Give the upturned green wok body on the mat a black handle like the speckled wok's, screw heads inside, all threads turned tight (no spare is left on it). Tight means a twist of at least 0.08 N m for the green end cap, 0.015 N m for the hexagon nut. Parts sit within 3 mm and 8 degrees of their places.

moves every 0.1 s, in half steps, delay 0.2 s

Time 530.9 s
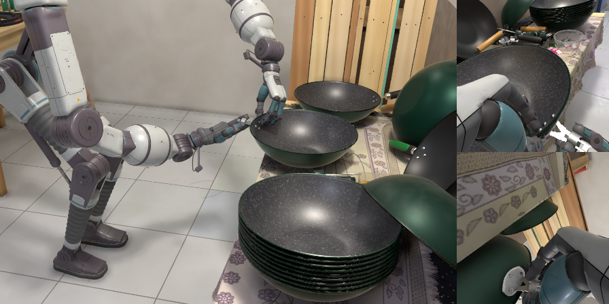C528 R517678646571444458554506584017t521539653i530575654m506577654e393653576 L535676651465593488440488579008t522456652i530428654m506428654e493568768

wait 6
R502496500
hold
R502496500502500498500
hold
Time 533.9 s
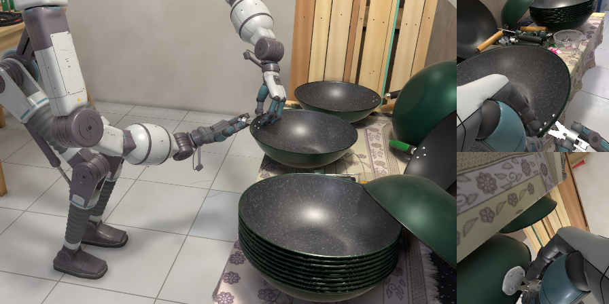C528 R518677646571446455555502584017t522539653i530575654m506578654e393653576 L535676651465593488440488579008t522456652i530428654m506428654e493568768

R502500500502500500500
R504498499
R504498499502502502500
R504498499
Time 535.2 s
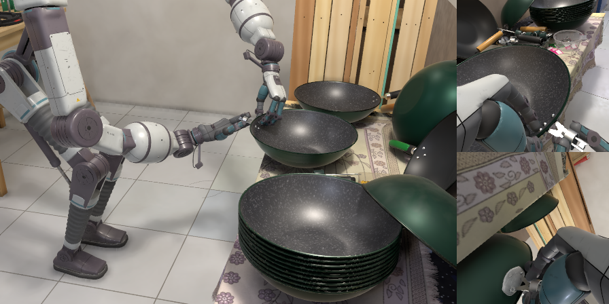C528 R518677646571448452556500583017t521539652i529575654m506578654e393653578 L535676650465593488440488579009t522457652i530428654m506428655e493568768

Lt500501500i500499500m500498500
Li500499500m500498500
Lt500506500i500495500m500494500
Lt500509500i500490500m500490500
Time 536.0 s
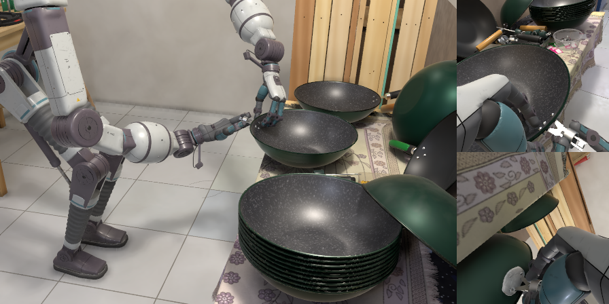C528 R518677646571448452556500583017t521539652i529575654m506578654e393653578 L534676651464593489441487579033t522468653i530414654m506415655e493568768

Lt500512500i500490500m500489500
Lt500512500i500489500m500489500
Lm500492500
Lt500504500
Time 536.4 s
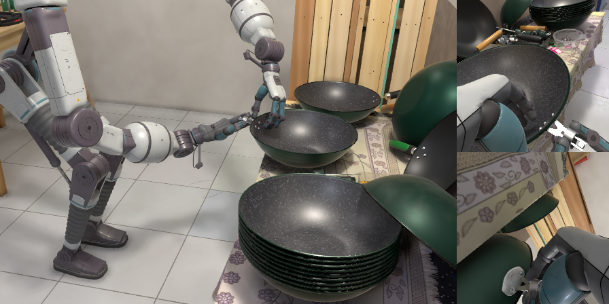C528 R518677646571448452556500583017t521539652i529575654m506578654e393653578 L534676651464593489441487579062t522483653i530401654m506401655e493568767

hold
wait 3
L500500500500500498500
L500500498497502495500
L498502498495506493500
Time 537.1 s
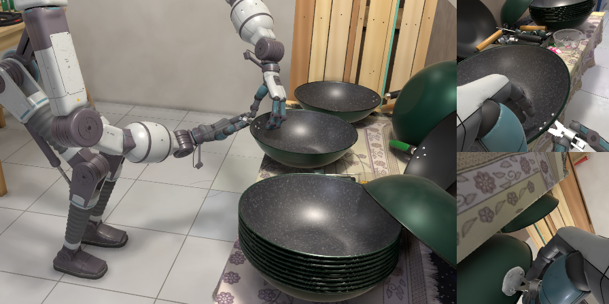C528 R518677646571448452556500583017t521539652i529575654m506578654e393653578 L535676651465593488441487579074t521489653i530395654m506395655e493568768

L496502499492508489500
L496502499489508486500e487508515
L496504499486510482500
L494506499484514481500
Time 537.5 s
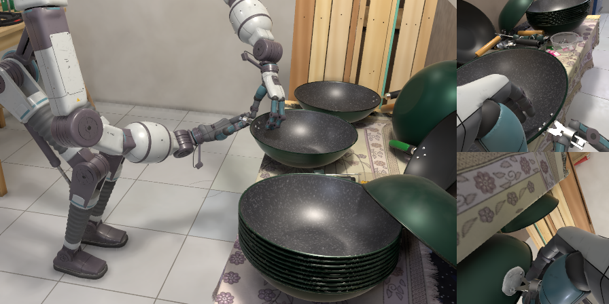C528 R518677646571448452556500583017t521539652i529575654m506578654e393653578 L534676650470594485444495582074t521489653i530395654m506395655e491569770

L493508497482516479500
L493506497481516477500
L493506497481516477500
L493508497481516475500
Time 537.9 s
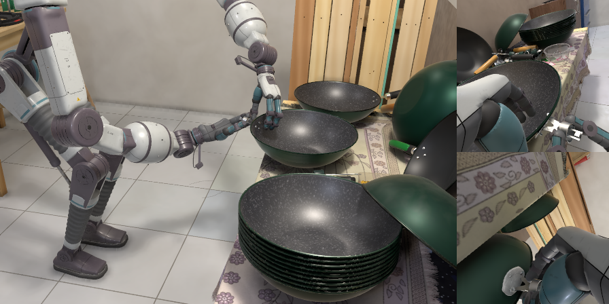C528 R519677646571448452556500583017t521539652i529575654m506578654e393653578 L534677649483596476453513587074t521489653i530395654m506395655e485577775

L495510497481516475500
L496508499481514475500
L496508499481514477500
Rt500514496i500493498m500490495 L496508499484514479500
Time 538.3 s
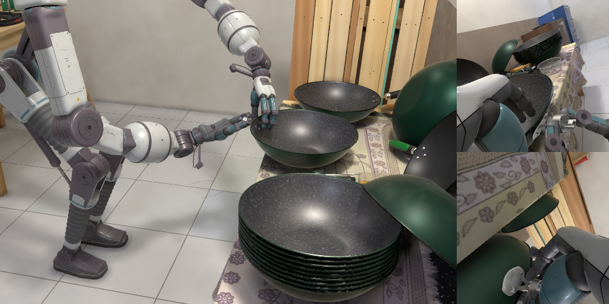C528 R519677646571448452556500583017t521539652i529575654m506578654e393653578 L533679648498593462470535589074t521489653i530395654m506395655e473592779

L495506497486512482500e456556496
L495506497489510484500
L498506498489508488500
L498504500492506491500
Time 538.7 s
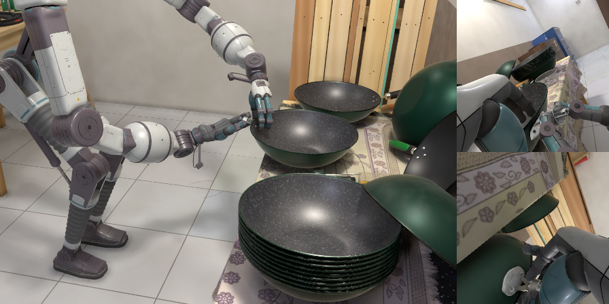C528 R519677646571448452556501583017t521539652i530575654m506578654e393653578 L532680647505588453483547587074t521489653i530395654m506395655e463605779

L498502498495504493500
L500500498497502495500
hold
hold
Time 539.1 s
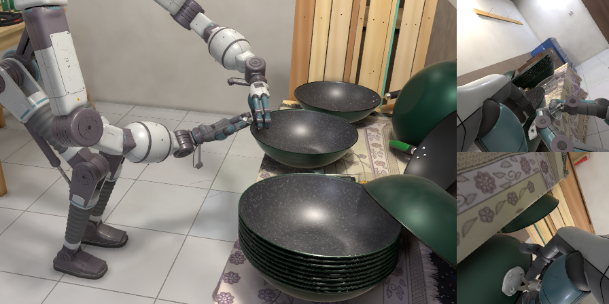C528 R519677646571448452556500583017t521539652i530575654m506578654e393653578 L532680647509585448490552585074t521489653i530395654m506395655e459610778

hold
L496500501
L495498503
hold
hold
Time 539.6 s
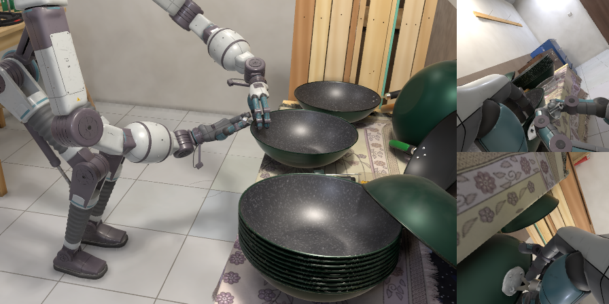C528 R519677646571448452556500583017t521539652i530575654m506578654e393653578 L531680647510585448490552585074t521489653i530395654m506395655e459610778

hold
hold
Lt501490500i500503500m500505500
Lm499503501
Lt501490500i500502500m499503501
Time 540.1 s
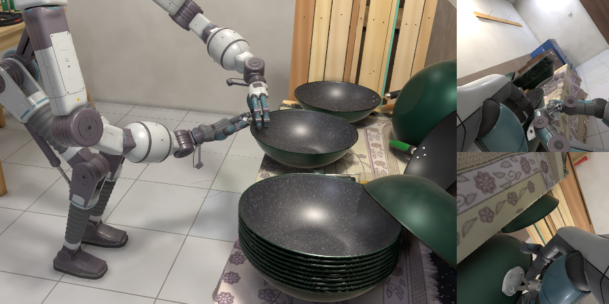C528 R519677646571448452556500583017t521539653i530575654m506578654e393653578 L531680647510585448490552585072t522488653i530396654m506396655e459610778

Lt501490500m499503501
Lt501491500m500503501
Lt501491500m500503501
Lt501492500m500503501
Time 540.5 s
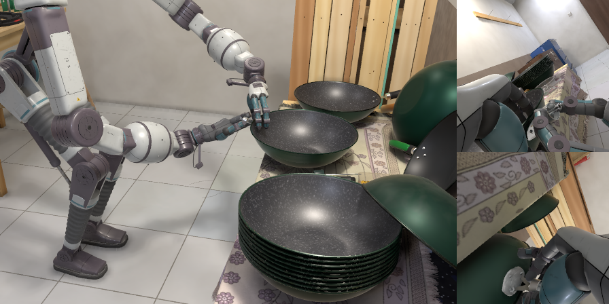C528 R519677646571448452556500583017t521539653i530575654m506578654e393653578 L531680647510585448490552585055t523475653i530398654m505400656e459610778

Lt501492499m500503501
Lt501492499m500503501
Lt501492499m500503501
Lt501494500m500504501
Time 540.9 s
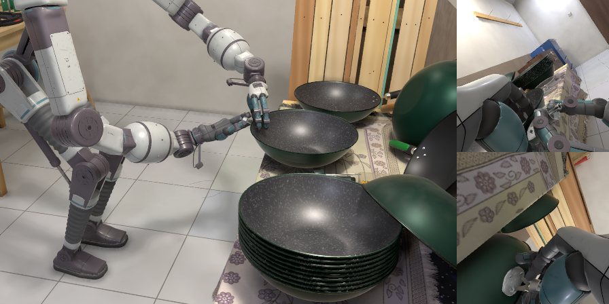C528 R519677646571448452556500583017t521539653i530575654m506578654e393653578 L531680647510585448490552585044t525465653i530398654m505404657e459610778

Lm500504500
Lm501503499
Lm500505499
hold
Lm500504500
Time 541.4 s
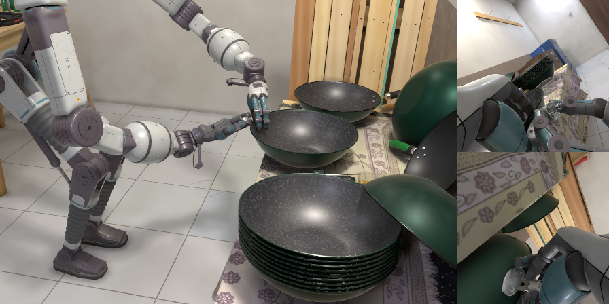C528 R519677646571448452556500583017t521539653i530575654m506578654e393653578 L531680647510585448490552585036t525459653i530398654m505409657e459610778

Lm500504500
Lt500501500m500504500
Lm500504499
Lm500504499
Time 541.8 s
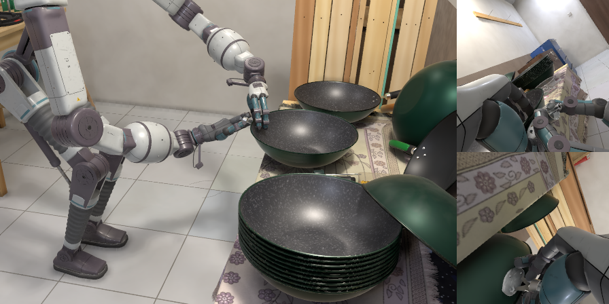C528 R519677646571448452556500583017t521539653i530575654m506578654e393653578 L531680647510585448490552585033t525459653i530398654m505415657e459610778

Lm500504499
Lm500504500
Lm500504500
Lm501504499
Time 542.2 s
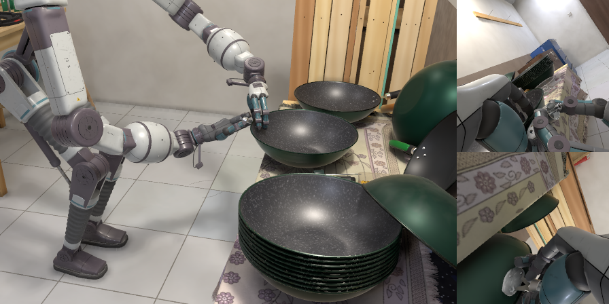C528 R519677646571448452556500583017t521539653i530575654m506578654e393653578 L531680647510585448490552585031t525460653i530398654m505419656e459610778

Lm501505499
Lt499497500i500503500m500505499
Lt500492499m500506497
Lm500506497
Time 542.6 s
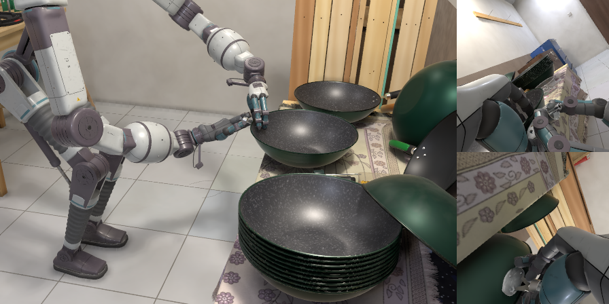C528 R519677646571448452556500583017t521539653i530575654m506578654e393653578 L531680647510585448490552585028t525460653i530398654m506425655e459610778

Lt501492498m501506497
Lt501492498m501506497
Lt501493498m500506497
Lt500493498m500506497
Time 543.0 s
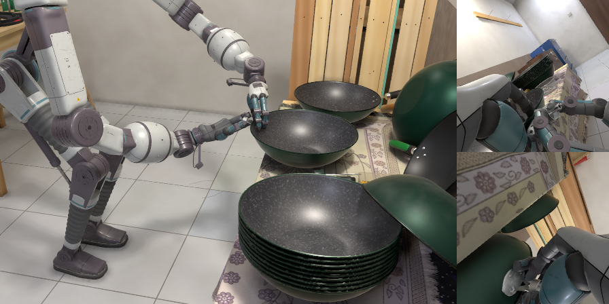C528 R519677646571448452556500583017t521539652i530575654m506578654e393653578 L531680647510585448490552585013t526450651i530400654m506433651e459610778

Lt499492498m500506497
Lm501506497
Lt499492498
Lt499491497
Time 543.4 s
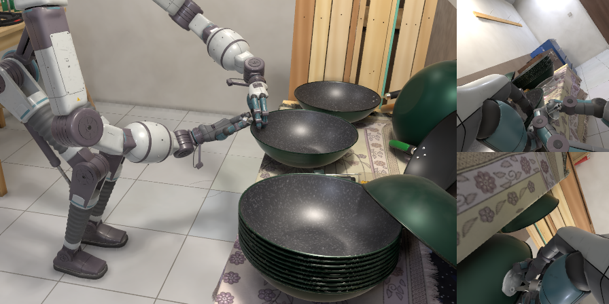C528 R519677646571448452556500583017t521539652i530575654m506578654e393653578 L531680647510585448490553585009t526447651i530400654m507436650e459610778

R498500500 Lt499490497
hold
Lt499490496i500504500
hold
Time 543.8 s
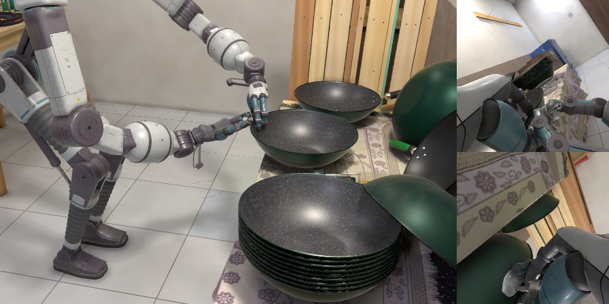C528 R519677646571448452556500583017t521539652i530575654m506578654e393653578 L531680647510585448490553584008t527446651i530400654m507436650e459610778

Lt500489496i500504500
Li500504500
Lm500504497
Lt499489495i501503500
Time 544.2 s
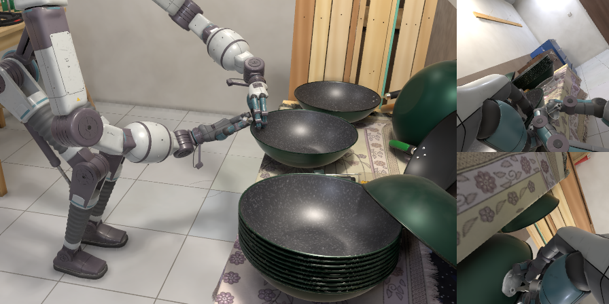C528 R519677646571448452556500583017t521539652i530575654m506578654e393653578 L531680647510585448490553584005t528446651i530405654m507436650e459610778

Lt499489495i501503500
Li501503501
hold
Li501504500
L500498498500502500500i500506499
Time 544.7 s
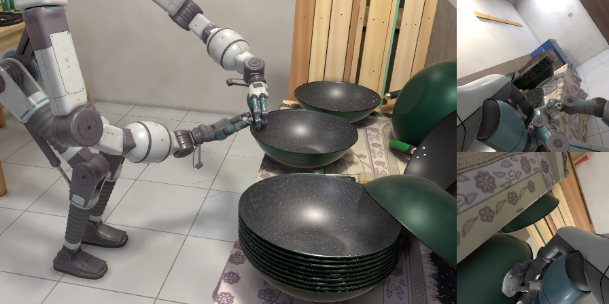C528 R519677646571448452556500583016t521539652i530574654m506578654e393653578 L531680647510585448490553584004t528445651i530405656m507436649e459610778

hold
Li500506499
Rt501512497i499495498m501492497 Lt499491496
Rt500505499i500498499m500496499 L500500500i500504500
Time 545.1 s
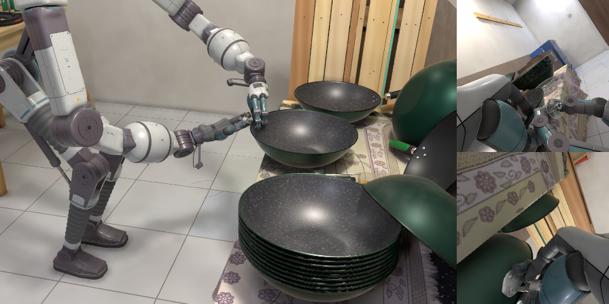C528 R519677646571448452556500583016t521539652i530574654m506578654e393653578 L531680647509585448490553584004t528446651i530407655m507436649e459610778

Rt500499500i500501500m500501500 Lt498491497
hold
Ri500501500
R496502503t500500499i500501500m500501500 L500502500
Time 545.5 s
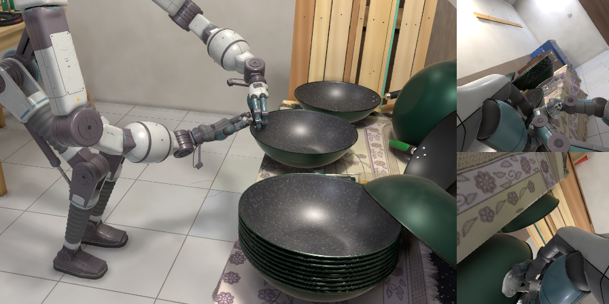C528 R519677646571448452556500583020t521537653i530575654m506579654e393653578 L531680647509585448490553584003t528446651i529408655m507437649e459610778

R493504505t500499500i500503500m500502500
R485510509t500498500 Lt497492497
R478516513 L500500500
R471520518 Lt497493497e507492503
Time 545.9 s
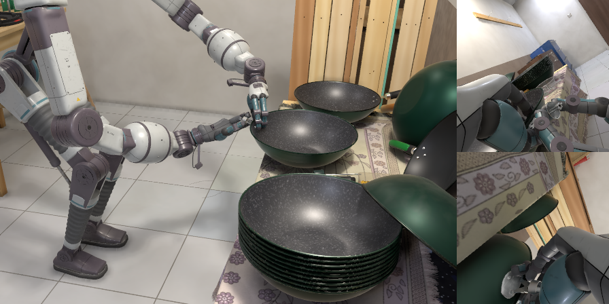C528 R516678648571448452556500583024t521535653i530578654m506581654e392653579 L531680647509585448490553584003t529445651i529408655m507436649e459610778

R467524519i500502500 Li500502500
R470524514493502504500
R479518506483504507500i500502500 L500500500m500503499
R489512498475504509500i500502501 Lt496494498i500501500
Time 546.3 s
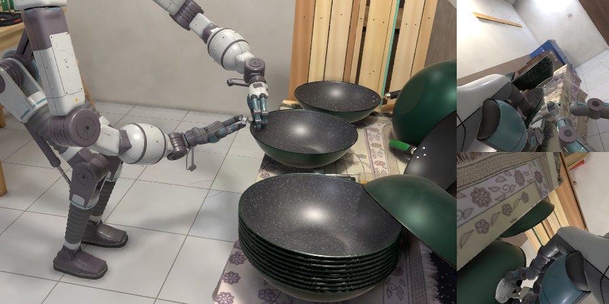C528 R510683651572447454557505582025t521535653i530580654m506581654e389654581 L531680647509585448491553584002t529445651i529409655m507436649e459609778

R496510491471504510500m500501500 Li501500500
R499508486470506512500 Lm500503498
R499504484470506512500e467502486 Li500499500
R501504484470504512500t500499501e465502489 Lt496495498
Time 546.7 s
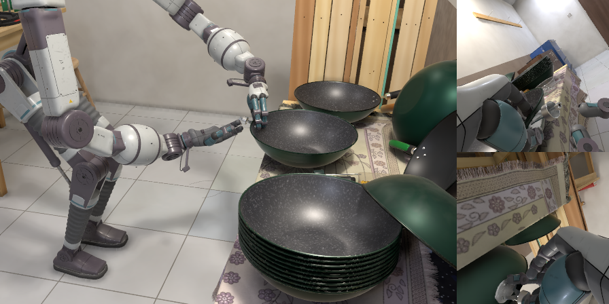C528 R509685650574445463558527576027t521535653i530582655m506582654e384654578 L531680647509585448491553584003t528445651i529408655m507436649e459609778

R501506484468504513500e467500488
R501504484468506513500
R501504485470506512500 Lt496495498
R501502485469504510500 Li500499500
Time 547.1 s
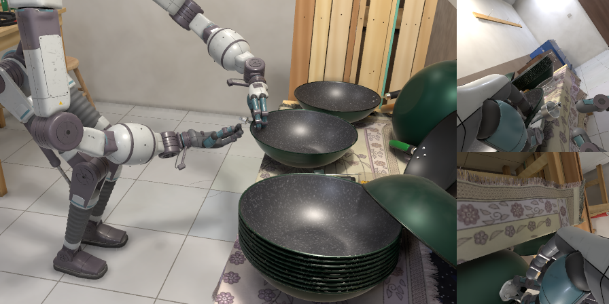C528 R510686647578444472558547567028t521534654i530582655m506582654e376655576 L531680647509585448491553584003t528445651i529407655m507436649e459609778

R501502485469504510500 Lt495496498
R501504484470506512500
R501504485470506512500
R501502485470506512500
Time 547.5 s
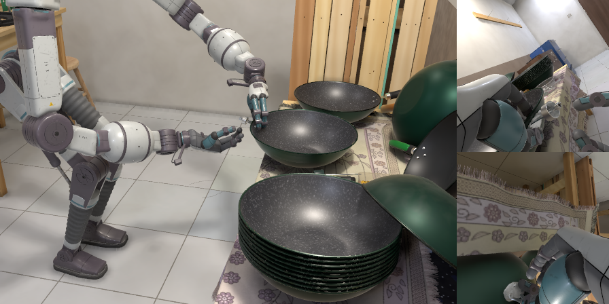C528 R510687643583446483554568549028t521534654i530582655m506582654e369655578 L531680647509585448491553584004t528445651i529407655m507436649e459609778

R501502485470506512500
R498502490479504508500
hold
hold
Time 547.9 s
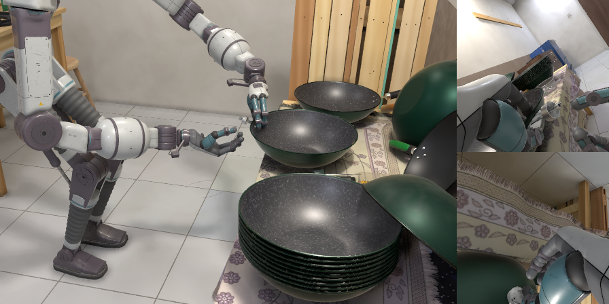C528 R510688641586450490550579534028t521534654i530582655m506582654e360656584 L531680647509585448491553584004t528445651i529407655m507436649e459610778

R500500500500500500500
Lm500503499
Li500499500
Rt500497500i499505501m500497498
